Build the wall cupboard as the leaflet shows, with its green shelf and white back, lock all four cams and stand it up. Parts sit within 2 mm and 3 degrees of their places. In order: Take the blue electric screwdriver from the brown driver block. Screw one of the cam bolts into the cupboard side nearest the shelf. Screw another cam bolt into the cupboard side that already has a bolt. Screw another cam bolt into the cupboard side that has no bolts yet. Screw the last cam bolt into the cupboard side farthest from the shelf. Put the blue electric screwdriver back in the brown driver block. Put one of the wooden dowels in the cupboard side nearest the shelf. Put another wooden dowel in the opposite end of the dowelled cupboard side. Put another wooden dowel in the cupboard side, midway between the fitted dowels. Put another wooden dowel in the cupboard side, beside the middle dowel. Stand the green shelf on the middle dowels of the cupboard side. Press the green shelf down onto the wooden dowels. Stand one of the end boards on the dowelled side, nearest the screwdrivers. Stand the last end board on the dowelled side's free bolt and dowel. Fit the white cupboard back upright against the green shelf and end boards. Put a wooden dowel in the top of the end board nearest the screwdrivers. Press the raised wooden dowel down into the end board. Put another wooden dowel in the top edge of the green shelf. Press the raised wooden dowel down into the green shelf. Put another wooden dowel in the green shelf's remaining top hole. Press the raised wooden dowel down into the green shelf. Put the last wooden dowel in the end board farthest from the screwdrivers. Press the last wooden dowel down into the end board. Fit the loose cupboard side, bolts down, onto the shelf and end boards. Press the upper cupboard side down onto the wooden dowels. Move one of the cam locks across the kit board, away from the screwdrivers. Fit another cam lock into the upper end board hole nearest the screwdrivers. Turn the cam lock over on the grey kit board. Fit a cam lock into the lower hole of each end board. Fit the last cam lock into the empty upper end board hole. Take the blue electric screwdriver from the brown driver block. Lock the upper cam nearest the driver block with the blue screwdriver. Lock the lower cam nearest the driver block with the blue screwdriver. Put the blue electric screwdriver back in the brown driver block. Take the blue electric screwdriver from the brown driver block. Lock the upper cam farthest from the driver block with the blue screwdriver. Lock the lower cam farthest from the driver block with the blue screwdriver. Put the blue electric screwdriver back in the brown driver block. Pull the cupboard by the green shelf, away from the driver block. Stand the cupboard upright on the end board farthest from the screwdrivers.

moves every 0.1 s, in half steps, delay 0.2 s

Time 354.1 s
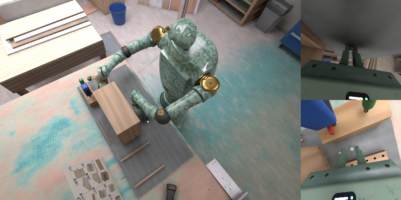C563 R416776404469594485457500590027e465743474 L508788347539570441583501555012e529717330

R502540500
R502548500500500498500 L500498500
R502540500
R500528500 L500498500
R500516500 L500492500
